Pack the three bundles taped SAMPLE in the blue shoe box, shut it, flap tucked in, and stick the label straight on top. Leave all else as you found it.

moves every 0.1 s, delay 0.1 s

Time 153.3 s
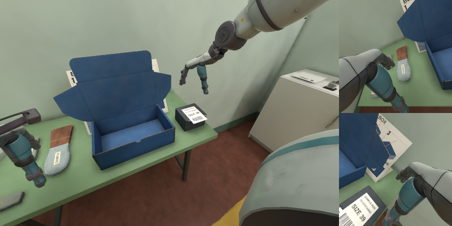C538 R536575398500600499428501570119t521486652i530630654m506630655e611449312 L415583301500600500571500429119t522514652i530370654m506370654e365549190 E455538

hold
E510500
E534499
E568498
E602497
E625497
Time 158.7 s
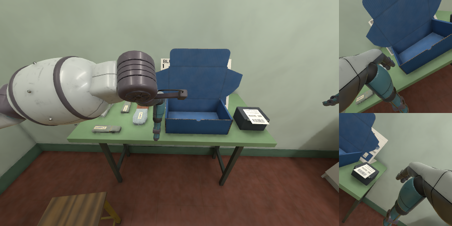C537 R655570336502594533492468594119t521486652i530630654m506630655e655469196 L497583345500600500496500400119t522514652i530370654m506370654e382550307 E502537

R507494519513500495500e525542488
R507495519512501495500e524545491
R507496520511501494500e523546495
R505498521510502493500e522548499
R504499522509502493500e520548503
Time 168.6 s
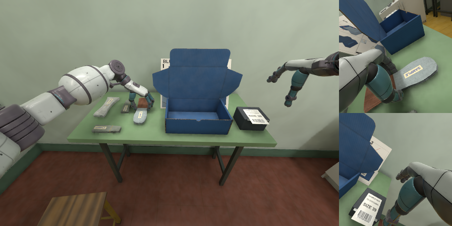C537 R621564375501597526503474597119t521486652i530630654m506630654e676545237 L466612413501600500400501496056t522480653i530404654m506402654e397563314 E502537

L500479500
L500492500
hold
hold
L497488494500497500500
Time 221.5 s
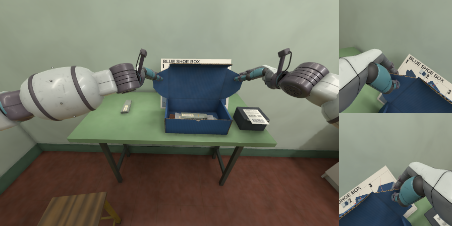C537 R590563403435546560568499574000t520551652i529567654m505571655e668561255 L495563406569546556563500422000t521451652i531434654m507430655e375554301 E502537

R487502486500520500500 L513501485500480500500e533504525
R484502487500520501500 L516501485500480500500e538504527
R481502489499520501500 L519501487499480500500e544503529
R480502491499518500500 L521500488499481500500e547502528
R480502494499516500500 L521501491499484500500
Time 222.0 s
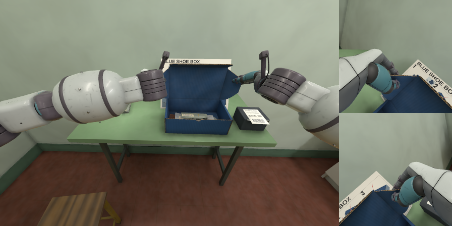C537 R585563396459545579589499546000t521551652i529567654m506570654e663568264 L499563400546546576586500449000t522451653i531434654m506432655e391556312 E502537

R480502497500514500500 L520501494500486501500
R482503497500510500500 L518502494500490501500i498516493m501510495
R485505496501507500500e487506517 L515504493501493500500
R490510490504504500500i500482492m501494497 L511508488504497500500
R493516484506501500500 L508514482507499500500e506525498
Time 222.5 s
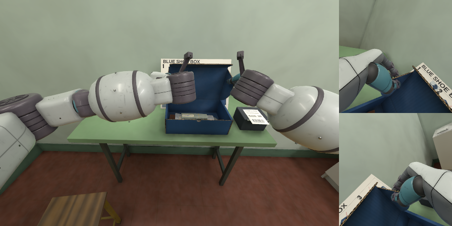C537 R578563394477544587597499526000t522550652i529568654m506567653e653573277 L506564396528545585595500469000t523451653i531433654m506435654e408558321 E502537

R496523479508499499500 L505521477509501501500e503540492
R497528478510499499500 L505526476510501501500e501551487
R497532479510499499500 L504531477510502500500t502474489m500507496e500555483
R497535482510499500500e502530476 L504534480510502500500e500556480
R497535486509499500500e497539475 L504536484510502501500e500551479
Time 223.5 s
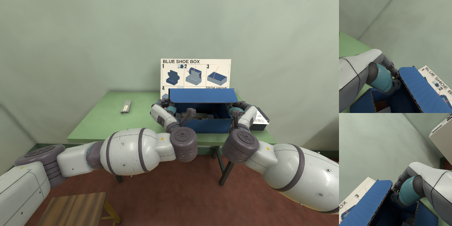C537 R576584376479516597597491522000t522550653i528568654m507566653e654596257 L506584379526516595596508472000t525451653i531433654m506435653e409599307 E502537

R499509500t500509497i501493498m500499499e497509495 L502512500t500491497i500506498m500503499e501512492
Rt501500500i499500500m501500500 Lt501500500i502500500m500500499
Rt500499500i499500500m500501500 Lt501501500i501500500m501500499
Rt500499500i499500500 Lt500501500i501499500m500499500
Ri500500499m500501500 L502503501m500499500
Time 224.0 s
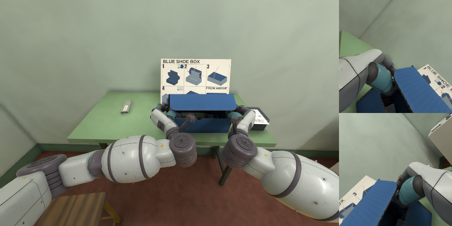C537 R576588375479516596597491523001t522548653i528570655m507568653e653601254 L506588378526516595596509472000t526453653i531431654m506433653e410604303 E502537

Rt500498500i500501500m500502500 L502502500t499502500i501499500m500497500
Rt500493499i500506499m500506500 Lt499506500i500495500m500492500
Rt499489500i501510500m499511501 Lt498510500i500490499m500489500
Rt499490500i502512499m499511501 Lt497509500i498488499m500489501
Ri502507500m499508501 Lt497506500i498492500
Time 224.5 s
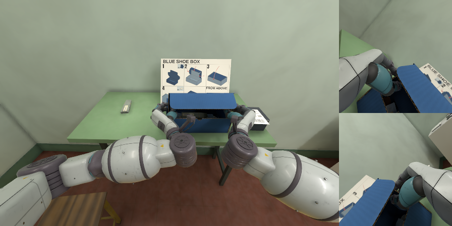C537 R576588375479516596597491523013t522542653i528576654m506574653e653600254 L507588378527516595595509471013t525458653i532425654m506426654e410604303 E502537

Ri501501500m500503500 Lt498503500i499498501
L500500500
Ri500497500 Li500502500
hold
hold
hold
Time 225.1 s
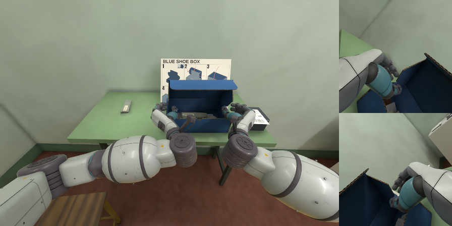C537 R576588375479516596597491523024t521536653i530580654m506581654e653600254 L507588378527517595595509471025t522464653i530419654m506419654e410604303 E502537

R504493493501498500500e505500488 L498493491502500501500e501511492
R510485485502496499500e511499476 L495485481e501523483
R513480476501495499500e515497467 L492482473501501501500e499529477
R515481472499495499500e520489466 L488482472499503501500e495527474
R521486476498494498500e524480460 L479485479498506502500e483524469
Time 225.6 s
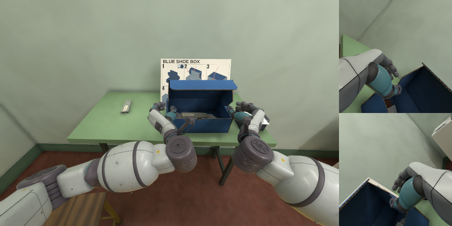C537 R580582369474516595595490528024t521536653i530580654m506581654e656600247 L505583370528516595595510470025t522464653i530419654m506419654e410612297 E502537

R528490484499492496500e527473454 L471488487498508503500t499502500i500498500m500498500e471520463
R533492493498490497500e527467453 L467493492500508503500t499506500i500495500m500495500e466517459
R535491499497489498500e526459457 L469496494501508503500t500509500i500491500m500491500e463507464
R535488504493489498500e525450465 L476499499500507503500t500511500i500489500m500489500
R533486507489489498500e522441475 L485501505499507504500t500511500i500489500m500489500
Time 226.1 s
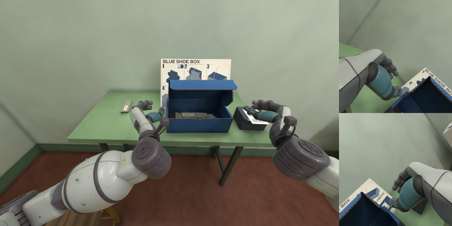C537 R595577363460522589589487544024t521536653i530580654m506581654e670585225 L491578364540520590589514457038t521471653i530413654m506413654e396620280 E502537

R527484508486491498500e519437485 L495504512498509506500t500512500i500489500m500489500
R522486507486493498500t500497500i500503500m500502500 L501505517497512509500t500512500i500489500m500489500
R516486505489495498500t500493500i500507500m500506500 L503504518496514510500t500512500i500489500m500489500
R511487504493497498500t500490500i500510500m500509500 L504504518496515511500t500512500i500489500m500489500
R503483502496497495500t500489500i500511500m500511500 L504501517496515511500t500512500i500489500m500489500
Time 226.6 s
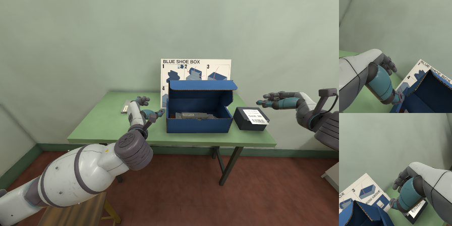C537 R606571366449540576582495557032t521532653i530585654m506585654e678557217 L490581371552531579577523440073t521488653i530395655m506395655e383611277 E502537

R495479502497496492500t500489500i500511500m500511500 L504500515495516511500t500512500i500489500m500489500e475467504
R485474502497495489500t500490500i500509500m500510500 L502498515495516511500m500492500e475464505
R475472501496494486500 L501498515495516511500e477464504
R468472500496492484500 L501499515495516511500e480465504
R465473499496491484500 L500500516495516511500e482465504
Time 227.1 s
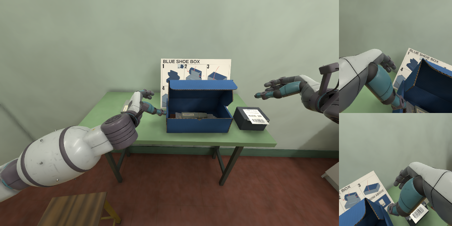C537 R599559367451554569575485565061t521517653i530598654m506599654e677559223 L493582378563548561553531421099t521502653i530383655m506382655e371596279 E502537

R464476498497491484500 L500501518495516511500e486466506
R463478499497492484500 L501502520495516511500e490467509
R461482501496492483500 L501504522495516511500e494468511
R459485503496491484500 L502506523495516511500e498469514
R458488506496491484500 L503507525496516511500e500468516
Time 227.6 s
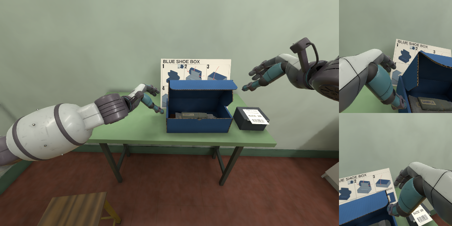C537 R580549366460571558557470576062t521517653i530599654m506600654e670569246 L494584386566565538523531408100t521502653i530383655m506382655e366580283 E502537

R458491508496491484500 L503509525496516511500e504468519
R457493511496492484500e471496556 L503509525495515511500e508468521
R456495513496492484500e469493554 L503509525495515511500e511468522
R454496514497491484500e466491552 L504508523495515511500
R454497515497491484500e464489549 L503508522496515511500
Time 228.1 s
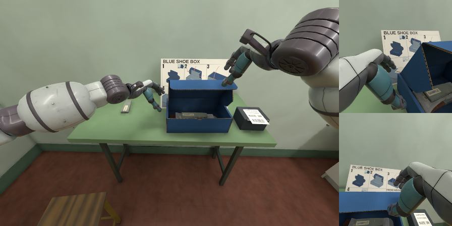C537 R558545370475584548534462586062t521517653i530599654m506600654e656569275 L495589398559579515491525404100t521502653i530383655m506382655e369564292 E502537

R455496515496492484500e463485547 L503508519496516511500
R456495516496492484500e462482544 L502507516496515511500
R456495515497492485500e462481540 L502507512496515511500
R459495515497492486500 L501507509496514510500
R468496512498494489500 L500505506497511508500
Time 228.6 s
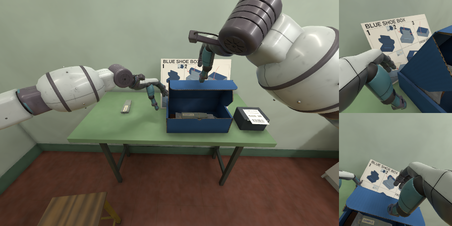C537 R536544378493592540510461592062t521517653i530599654m506600654e636561298 L496594405544590495461513409100t521502653i530383655m506382655e378554303 E502537

R477497508499496492500 L499503503498507506500
R489499503500498496500 L500502501499504503500
hold
R501500500
hold
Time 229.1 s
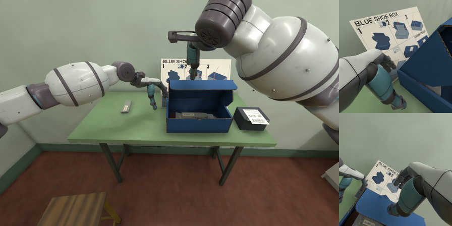C537 R528543380501593538501462593062t521517653i530599654m506600654e626556307 L496596406537592488452508413100t521502653i530383655m506382655e383553307 E502537

R500501500
R501508499500499500500 L505503498500499500500
R502516498500498500500 L512506496500498500500
R502520499 L515508494
R502519501e506508494 L513506494e503498502
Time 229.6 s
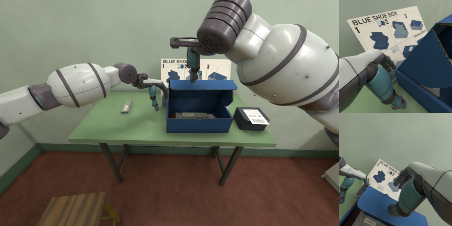C537 R529547380500593538500462593062t521517653i530599654m506600654e628558305 L499597405537592489454508412100t521502653i530383655m506382655e384553308 E502537

R500518502 L509504494
R500518502 L506503495
R500519503 L503503496
R500518505
R500517507
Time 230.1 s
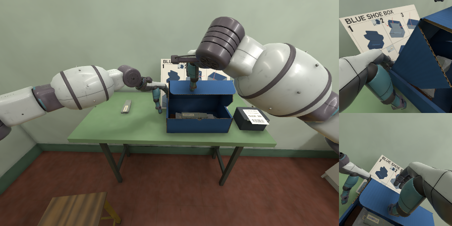C537 R529557381500593538500462593062t521517653i530599654m506600654e630563303 L502599403537592489454508412100t521502653i530383655m506382655e384553308 E502537

R500517507
R500518507
R500518507t500500501e502507497
R500519504e503506496
R500520501
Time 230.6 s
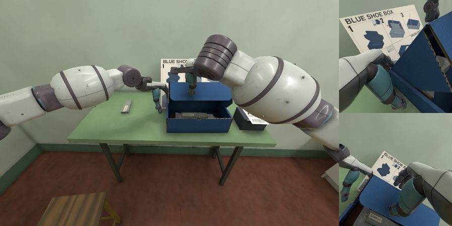C537 R529565384500593537500463593063t521516653i530599654m506600654e630568302 L502599403537592489454508412100t521502653i530383655m506382655e384553308 E502537

R500522496t501501500
R500525491
R501527490
R501529490501500500500
R500527490503500500500e508513488
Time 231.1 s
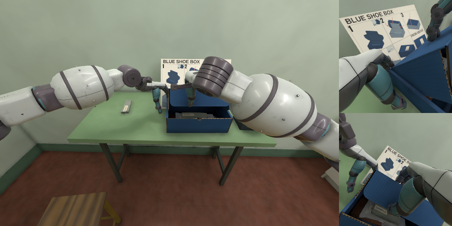C537 R529576381500593538500462593063t522516654i530599654m506600654e632574298 L502599403537592489454508412100t521502653i530383655m506382655e384553308 E502537

R500524490503500500500
R500518490500500500500t500507499i500497500
R500513491494500500500t500509499i500496500m500498500 L500501502
R500510492489500500500t500508499 L497499504
R500510491485500500500t500505500i500495500m500496500 L494497506
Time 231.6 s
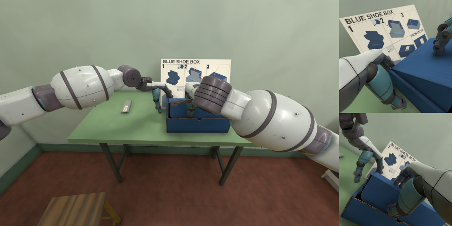C537 R529585375500593537500463593064t522517653i530601654m506602654e635578294 L502599403537592489454508412100t521502653i530383655m506382655e384553308 E502537

R500512491486500500500m500495500 L490494507
R500514492490500500500t500502500m500496500 L488493505
R500514495494500500500t500504500i500497500m500495500 L488494503
R500513497496500500500t500502500i500498500m500496500e501501499 L490495500
R500511498t499496500i500503500m500498500 L493497500
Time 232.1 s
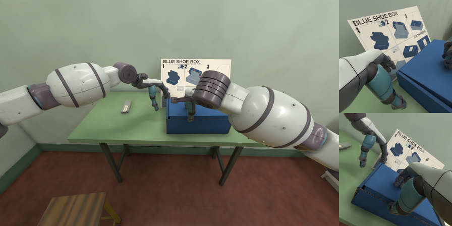C537 R529591371500598521500479598056t522522653i530596654m506600655e633579295 L497596406537592489454508412100t521502653i530383655m506382655e383553308 E502537

R500509499t499494500i500504500 L497498500
R500507500t499494500
Rt500497500
Rt500499500
hold
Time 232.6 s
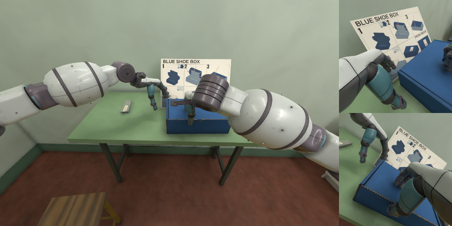C537 R529594371500598520500480598063t521516653i530599654m506600654e633579295 L496596405537592489454508412100t521502653i530383655m506382655e382552307 E502537

R500500500t500503500i500498500m500498500 Lt500499500i500502500m500502500
R500492498t500506500i500495500m500495500 L500497501501501501500t500495500i500506500m500505500
R502484496t500509500i500492500m500491500 L500494501501502502500t500492500i500509500m500508500
R510480493502500500500t500511500i500490500m500490500 L500490501502504503500t500490500i500510500m500510500
R521482491503500500500t500511500i500489500m500489500 L501488500503505504500t500489500i500511500m500511500
R535487490505500500500t500509500i500490500m500495500e532491473 L503487500503506505500t500489500i500511500m500511500e505488505
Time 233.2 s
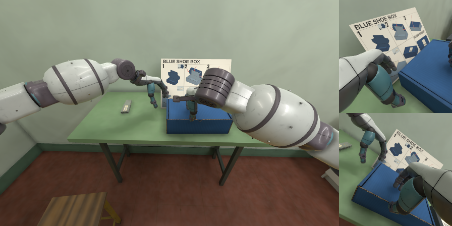C537 R532588369500598521500479598044t521526653i530590654m506590654e635577294 L496593406534593490450509414081t521494653i530393655m506392655e383551307 E502537

R546492490508501500500t500502500i500496500m500495500e542491461 L505487499503506506500t500490500i500511500m500511500
R554494491510501500500t500502500i500497500m500496500e547491450 L507488498503507506500t500491500i500511500m500511500
R556496492510501500500i500499500m500499500e546491444 L510489496504507506500t500491500i500511500m500512500
R556494497512501500500t501509498i500494499m500497499e543488441 L511490495504507505500t500491500i500511500m500512500
R555493500513501500500t500502500i500499500m500499500e539486440 L512491495503507505500t500491500i500511500m500512500
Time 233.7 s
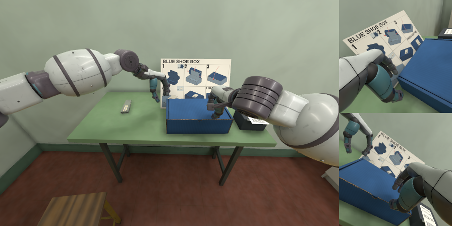C537 R556584365501593536501464593030t522532653i530583654m506583654e655573274 L498587405523597493440509421049t521479653i530410655m506409655e386546310 E502537

R555493503515501499500t500504499i500498499m500498499e535483440 L512491495503507506500t500490500i500511500m500511500
R556495503516501499500t500508498i500495499m500496499 L513491495504507506500t500489500i500505500m500506500
R556502499516501500500t499498501i500502501m500500501 L513493495504507506500t500489500i500505500m500506500
R555508494515501500500i500503501m500501501 L512491495503507506500t500498499m500502499
R552515487516501500500 L512491494503507505500t501491497i500510498m500506498
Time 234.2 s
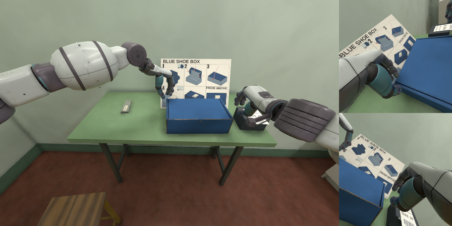C537 R585581367502581559502441581021t522538652i530579654m506581654e672564243 L504583402513599497429507429022t521464654i530422655m506422655e390542313 E502537

R548520482517501500500 L511492494503506505500t500498500i500502500m500501500
R540524477517501499500 L510493495503506505500
R533526474516501499500 L509492495503506505500t500500501
R527528474516501500500 L508494495502505504500t500495499i500503499m500502499
R522527477516501500500 L508495495502504503500t500498500i500499500m499500500
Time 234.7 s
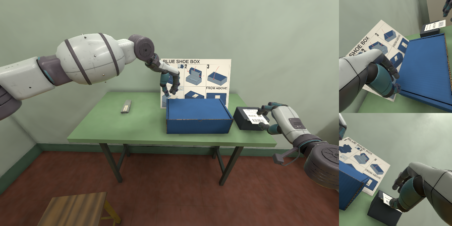C537 R607591357504561579502421561028t521534654i530582654m506582655e679549216 L509579400504600502422504438016t522461653i530425655m506424655e395538316 E502537

R516523486513501500500 L506496497502503503500i500499500m500499500
R510516498508501500500 L505497498501503502500m500499501
R505509505504501500500 L503498499501502501500
hold
R500500501501500500500
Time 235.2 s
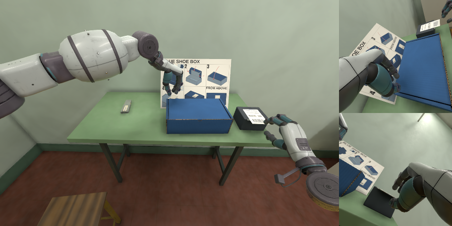C537 R613599353505547588503412547028t521534654i530582654m506582655e679549214 L512577398500600504419503442015t521459653i530425654m506424655e397536317 E502537

hold
hold
L500500500
R501501505
R501501513
R501501519
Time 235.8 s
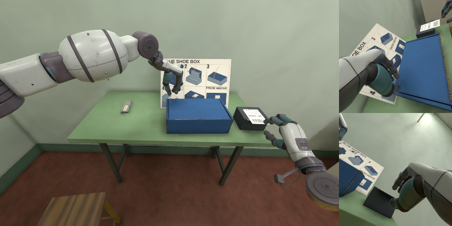C537 R613599354505547588503412547028t521534654i530582654m506582655e679550214 L511577398500600504419503442015t521459653i530425654m506424655e397536317 E502537

R502501520
R501501517
R501500513
R500499509
hold
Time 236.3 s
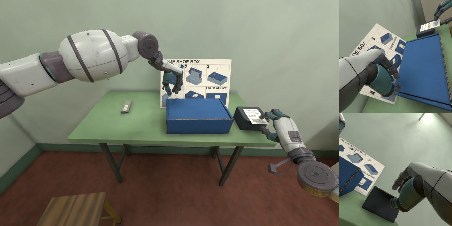C537 R613599363505547588503412547028t521534654i530582654m506582655e678557218 L511577398500600504419503442015t521459653i530425654m506424655e397536317 E502537

hold
hold
Rt501505500i500497500m500496500
Rt501507500i500496500m500495500
Ri500496500m500495500
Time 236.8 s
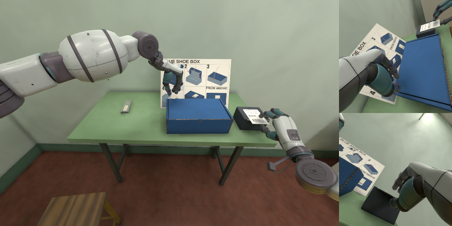C537 R614599364505547588503412547024t521536654i530581654m506580655e678558219 L511577398500600504419503442015t521459653i530425654m506424655e397536317 E502537

Rt500506500i500495500m500495500
Rt500505500i500495500m500495500
Rt500505500i500495500m500495500
Rt500505500i500495500m500495500
Rt500505500i500495500m500495500
